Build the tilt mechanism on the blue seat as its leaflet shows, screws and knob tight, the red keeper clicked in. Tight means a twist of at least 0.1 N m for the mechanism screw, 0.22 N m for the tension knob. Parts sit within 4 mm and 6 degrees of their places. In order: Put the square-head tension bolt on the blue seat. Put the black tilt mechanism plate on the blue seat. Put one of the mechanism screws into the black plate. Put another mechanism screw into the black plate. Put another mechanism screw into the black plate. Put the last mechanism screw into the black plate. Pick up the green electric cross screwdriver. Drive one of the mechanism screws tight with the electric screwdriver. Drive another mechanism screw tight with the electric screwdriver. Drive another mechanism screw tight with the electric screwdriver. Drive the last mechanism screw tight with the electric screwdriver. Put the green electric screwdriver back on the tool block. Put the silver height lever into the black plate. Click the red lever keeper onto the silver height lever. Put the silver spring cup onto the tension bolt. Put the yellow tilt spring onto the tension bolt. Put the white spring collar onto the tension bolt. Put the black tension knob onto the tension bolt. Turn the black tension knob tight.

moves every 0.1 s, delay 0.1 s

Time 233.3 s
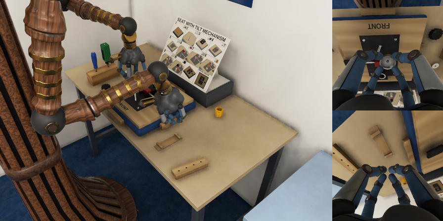C539 R511707489527595517561470573015t500483679i517500679m500517679r483500679e401651427 L457698561500600501401500513044t500531680i531500679m500468679r467500679e372617618

R522501452501513493500e490495486 L501508482
R522500453501513492500e491496488 L499508493
R521500453501512492500e492496489 L499503498500500500500
R521500452500513493500e493497494
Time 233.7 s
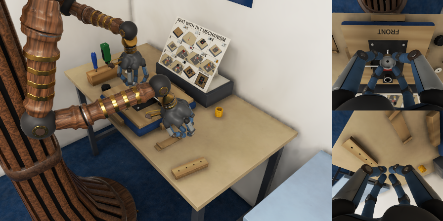C539 R522708468539591513570461560015t500483679i517500679m500517679r483500679e397649421 L458701556500600500401500511044t500531680i531500679m500468679r467500679e373620615

R521501452500513493500e496497494
R521501452500513492500e497498496
R521501453499513492500e499499496
R522500453499513493500e502501499
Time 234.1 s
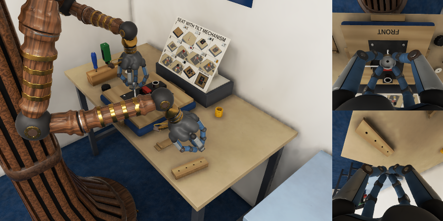C539 R533708447551586504576453546015t500483679i517500679m500517679r483500679e395648419 L458701556500600500401500511044t500531680i531500679m500468679r467500679e373620615

R522500453499513493500
R522501453499512493500e506502502
R522501453499512493500e508503501
R522500453499512493500
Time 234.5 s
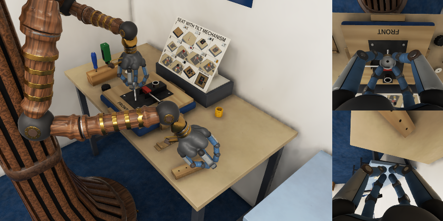C539 R543708426559581494578446531015t500483679i517500679m500517679r483500679e398649420 L458701556500600500401500511044t500531680i531500679m500468679r467500679e373620615

R521500453499512493500
R522500454499511493500
R522501454499511493500
R522501453499510494500
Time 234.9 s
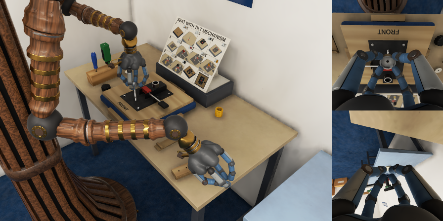C539 R554708405564575483577438519015t500483679i517500679m500517679r483500679e404651424 L458701556500600500401500511044t500531680i531500679m500468679r467500679e373620615

R522500453499510494500
R522500454499510494500
R520500457499509495500
R516500465499506496500 L499499500
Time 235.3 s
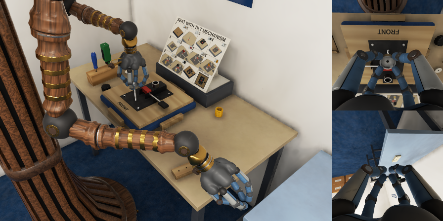C539 R564709384567569473573432508015t500483679i517500679m500517679r483500679e415654428 L458701556500600500401500511044t500531680i531500679m500468679r467500679e373620615

R512500475499504497500
R506500487499503498500
hold
hold
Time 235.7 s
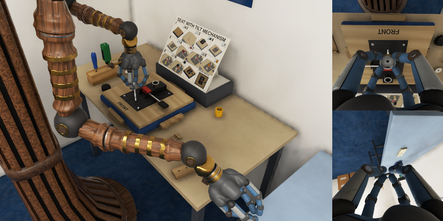C539 R568709377568567470571430506015t500483679i517500679m500517679r483500679e420655429 L458701556500600500401500511044t500531680i531500679m500468679r467500679e373620615

hold
Li493500497r510500496
hold
R499499501
R499499502 L498499500
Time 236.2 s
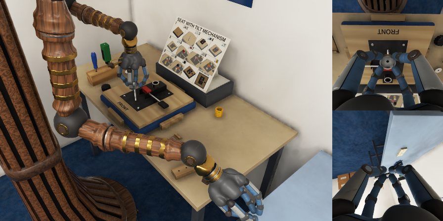C539 R568709377568567469571430506015t500483679i517500679m500517679r483500679e420655429 L458701556500600500401500511044t500531679i531500679m500468679r467500679e373620615

hold
hold
hold
L499505500
L498511501
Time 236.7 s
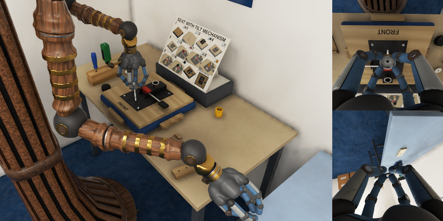C539 R568709378568567469571430506015t500483679i517500679m500517679r483500679e420655429 L458701556500600500401500511044t500531679i531500679m500467679r467500679e373620615

L498512501
L499510500
L499510500
L499512499
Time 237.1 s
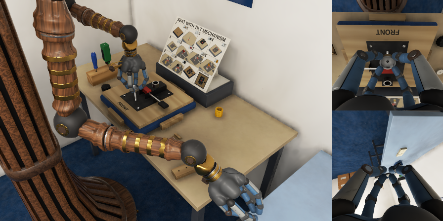C539 R568709378568567469571430506015t500483679i517500679m500517679r483500679e420655429 L458706556500600500401500511044t500531679i531500679m500467679r467500679e373621614

L499518499
L498524500
L499525500
L499523500
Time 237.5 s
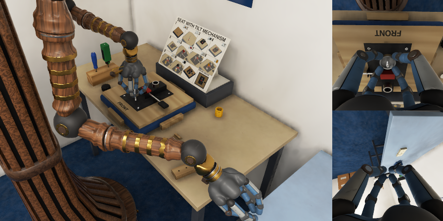C539 R568709378568567469571430506015t500483679i517500679m500517679r483500679e420655429 L458715556500600501401500511044t500531679i531500679m500467679r467500679e372624611

L499517500
L499510500
L499504500
hold
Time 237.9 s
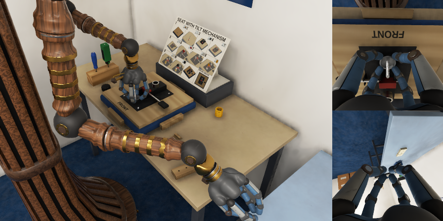C539 R568709378568567469571430506015t500483679i517500679m500517679r483500679e420655429 L458722556500600500401500511044t500531679i531500679m500467679r467500679e372626610

hold
hold
R499500513501498502500t500494500i506500500m500506500r495500500 Lt500496498i496500499m500506498r505500498
R499501528501495503500t500489500i511500500m500511500r489500500 Lt500501500i499500500m500501500r501500500
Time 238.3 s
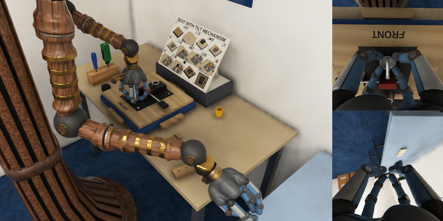C539 R567709380567568471572431506017t500481679i518500679m500518679r482500678e420655429 L458722556500600500401500511045t500531679i531500679m500467680r467500679e372626610

R499501540502492504500t500485500i516500500m500516500r484500500 Li501500500m500499500r499500500
R499502548503491506500t500486500i515500501m500515501r485500501 Lt500501500i502500500m500498500r498500500
R500501552502490507500 Lt500502499i502500499m500498499r498500499
R500502553502489507500i505500500m500505500 L499498500t500503500i503500500m500497500r497500500
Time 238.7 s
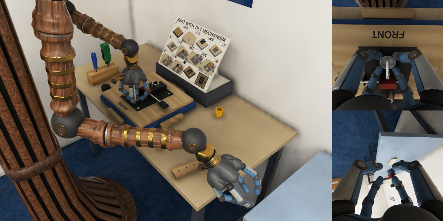C539 R567710400565574481576437514050t500465679i535500679m500535679r465500679e418655429 L458722556500600500401500511049t500533679i533500679m500465680r465500679e372626610

R500502552502488507500 L499489500t500505500i504500500m500496500r496500500
R501502552501488508500 L499479500m500497500r498500500e503493507
R501502553501488509500i501500500 L502471502500497500500e503492508
R501502553501488509500 L506466507500493500500e502494506
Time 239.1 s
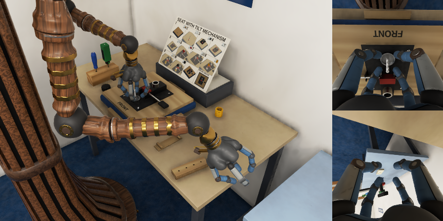C539 R567712424558581493580446527053t500463679i536500679m500536679r464500679e422655430 L458714557500600501400500510057t500538680i537500679m500462679r462500679e373623612

R500502553501488509500 L513466516500489500500i501500500e503494505
R500502552500487509500 L518470527500487500500
R501502553500487509500 L510484538500485500500
R501502553499487509500 L498499547500484500500
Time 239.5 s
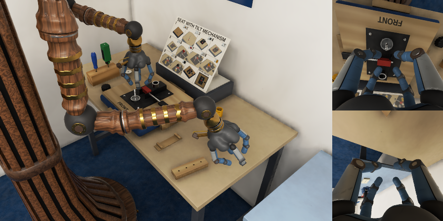C539 R567713448547588503579457543053t500463679i537500679m500536679r464500679e430656434 L464702568500600501400500490057t500538679i538500679m500462679r462500679e371621615

R500501553499487509500 L488509550500484500500
R499502553498487509500 L483513549500483500500
R500502552498487509500 L482515547501483500500e472500501
R501502553498487509500 L483514547501483499500e475500501
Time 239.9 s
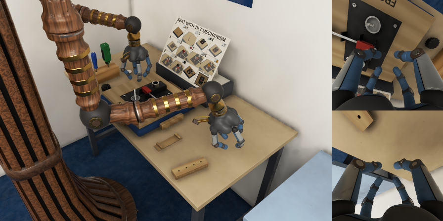C539 R567715472534594508574469559053t500463679i537500679m500536679r464500679e442655442 L458708590500600500406500465057t500538679i538500679m500462679r462500679e358621615

R501502553498487508500 L483514547501482500500e477501499
R501502553497487508500 L483515547500482500500e480502497
R501502552497488508500 L483514547500483500500e483502497
R501502553497488508500 L483514547501483500500e486502497
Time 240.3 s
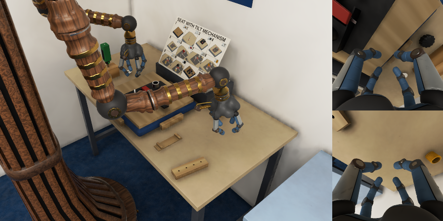C539 R567716496520598508564481574053t500463679i537500679m500536679r464500679e455652453 L450715611500600500419500441057t500538679i538500679m500462679r462500679e348622614

R500502553496488507500 L483514546501483500500e489502497
R501502553496489507500 L483514546501483499500e492502497
R500502553497489507500 L483514546501484499500e495501498
R501501552497489506500 L484514547501485500500
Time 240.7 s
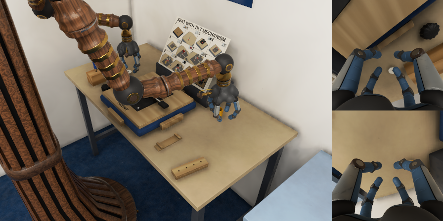C539 R566718519508600504552492585053t500463679i537500679m500536679r464500679e468646467 L443721632500600500437500423057t500538679i538500679m500462679r462500679e344622613

R500502551497490506500 L484514545500486500500
R501503548497491505500 L484513542501487500500
R500508534498493503500 L488513531501490500500
R499513517500496502500 L493512518501494500500e508500502
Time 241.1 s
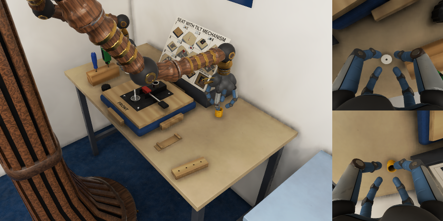C539 R566720540500600499540501592053t500463679i537500679m500536679r464500679e480635481 L436728650500600499453499412057t500538679i538500679m500462679r462500679e345623613

R499510504 L497507506e506499502
hold
L500498498
hold
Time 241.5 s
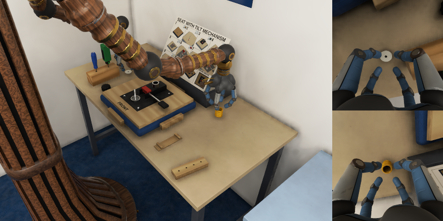C539 R566723541499600500539500592053t500463679i537500679m500536679r464500679e482634482 L436730652500600500454500411057t500538679i538500679m500462679r462500679e346623613

hold
hold
R500500498
R501500497 L501498498
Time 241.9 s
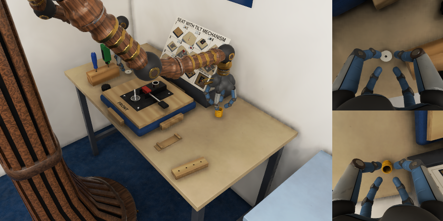C539 R566723541500600500539500592053t500463679i537500679m500536679r464500679e482634482 L436730653500600500454500411057t500538679i538500679m500462679r462500679e346623613

hold
hold
hold
R500506499
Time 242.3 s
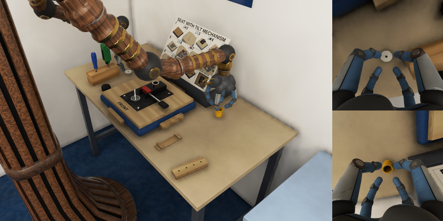C539 R566723541500600500539500592053t500463679i537500679m500536679r464500679e482634482 L436730652500600500454500411057t500538679i538500679m500462679r462500679e346623613

R501514499499500499500
R502517499
R501517499
R499514498
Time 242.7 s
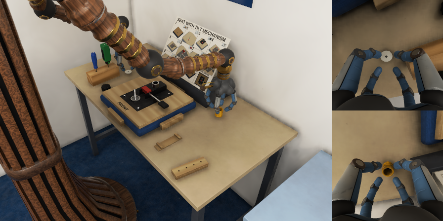C539 R567731541500600499539501592053t500463679i537500679m500536679r464500679e484632483 L436730652500600500454500411057t500538679i538500679m500462679r462500679e346623613

R499509498
R499504499
hold
hold
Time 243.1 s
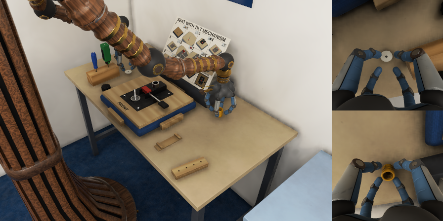C539 R567734541500600499539501592053t500463679i537500679m500536679r464500679e485631484 L436730652500600500454500411057t500538679i538500679m500462679r462500679e346623613

hold
hold
hold
R500498498
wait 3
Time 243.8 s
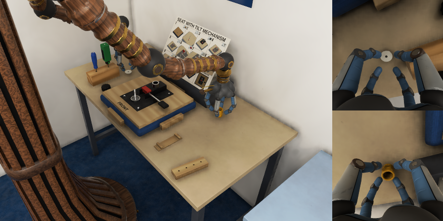C539 R567733541500600499539501592053t500463679i537500679m500536679r464500679e485632483 L436730652500600500454500411057t500538679i538500679m500462679r462500679e346623613

Rt500505500i495500500m500496500r506500500
hold
Rt500505500i495500500m500495500r506500499
Rt500505500i495500500m500495500r506500499
Rt500505500i495500500m500495500r506500500
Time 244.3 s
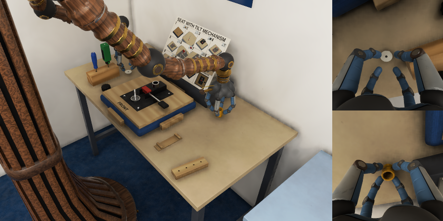C539 R567733541500600499539501592042t500470679i531500679m500531679r470500679e485632483 L436730652500600500454500411057t500538679i538500679m500462679r462500679e346623613

Rt500505500i495500500m500495500
Rt500505500i495500500m499500500r499500500
Rt500502499i497500499m500497499r504500498
Rt500504497i493500496m500493496r508500496
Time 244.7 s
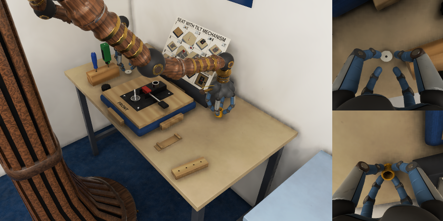C539 R567733541500600499539501592037t500474680i528500680m500530679r472500679e485632483 L436730652500600500454500411057t500538679i538500679m500462679r462500679e346623613

Rt500502498i495499497m501493497r508500497
Rm500495498r506501498
Ri496500498
hold
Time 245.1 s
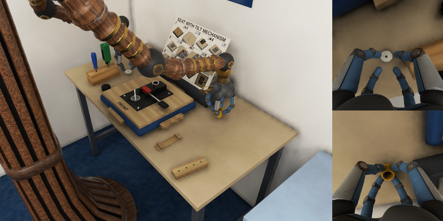C539 R567733541500600499539501592036t500473679i528500679m500529679r473500679e485632483 L436730652500600500454500411057t500538679i538500679m500462679r462500679e346623613

hold
R497487499
R492475500501499500500
R479469502500498500500
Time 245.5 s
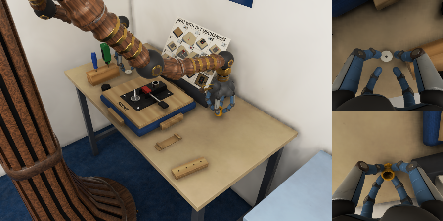C539 R566728541501600500538500592036t500473679i528500679m500529679r473500679e481634482 L436730652500600500454500411057t500538679i538500679m500462679r462500679e346623613

R465467503500497500500t500503499i494501498m500494498r507500497
R459466504500497500500
R458466505499497501500
R458466506499497501500i494500497m500494497r507501497
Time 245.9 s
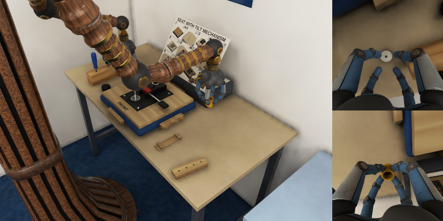C539 R549713543501600500534500594036t500473679i528500679m500529679r473499679e468643476 L436730652500600500454500411057t500538679i538500679m500462679r462500679e346623613

R459466505500496501500
R459467505500496501500
R457467505499496502500
R454471506499496502500
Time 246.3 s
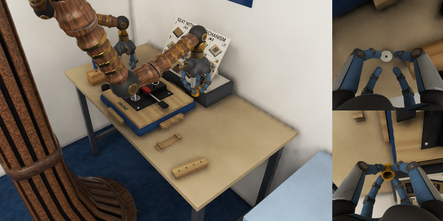C539 R531699546501600500529500596036t500473679i528500679m500529679r473500679e458647472 L436730652500600500454500411057t500538679i538500679m500462679r462500679e346623613

R452478506499496501500
R449487507499496501500
R447494507500496501500
R446498507500496501500
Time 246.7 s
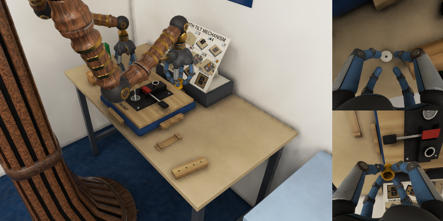C539 R509692549501600499523500597036t500473679i528500679m500529679r473500679e450651467 L436730652500600500454500411057t500538679i538500679m500462679r462500679e346623613

R446499507500497501500
R446500507500497501500
R447500506499496501500
R447500506499496501500
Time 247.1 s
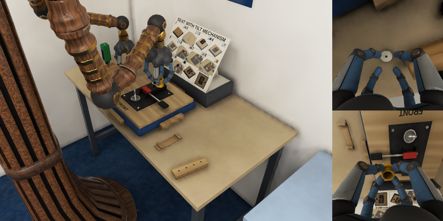C539 R485692552501600499518501598036t500473679i528500679m500529679r473500679e442653462 L436730652500600500454500411057t500538679i538500679m500462679r462500679e346623613

R447499507500497500500
R448499507500497500500
R451500506500497501500
R465507504
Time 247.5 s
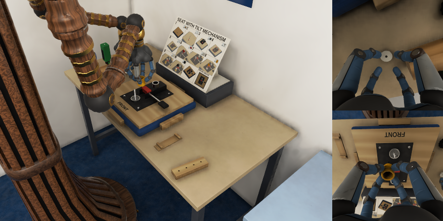C539 R462693556502600498513502599036t500473679i528500679m500529679r473500679e437654460 L436730652500600500454500411057t500538679i538500679m500462679r462500679e346623613

R482513501501499501500
R493510500
hold
hold
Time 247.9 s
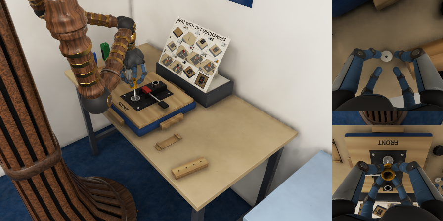C539 R457697556501600499512501599036t500473679i528500679m500529679r473500679e436654458 L436730652500600500454500411057t500538679i538500679m500462679r462500679e346623613

hold
R500509498499499500500
R501520498
R501526499499500499500
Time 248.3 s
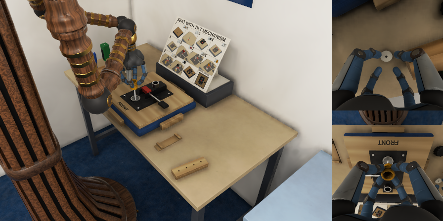C539 R457701556501600498511502599036t500473679i528500679m500529679r473500679e436654458 L436730652500600500454500411057t500538679i538500679m500462679r462500679e346623613

R501526499499501499500
R501524499499500500500
R501520499499500500500
R501511499
